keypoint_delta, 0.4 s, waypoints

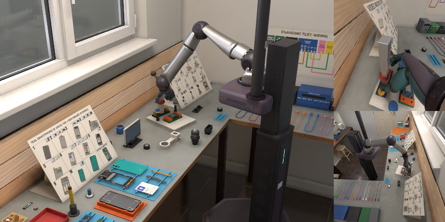R -38 933 2209, -38 85 37, 71 2 71, 71, tips 15 4 125, 24 90 126, 7 90 126, -10 41 60, -22 39 53. Base. Camera 1053, 0 42 91, 100 1 0

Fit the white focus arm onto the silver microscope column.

R502479394533520410495520482t500491500i499510500m500510499r500499506l501500505 B500500500
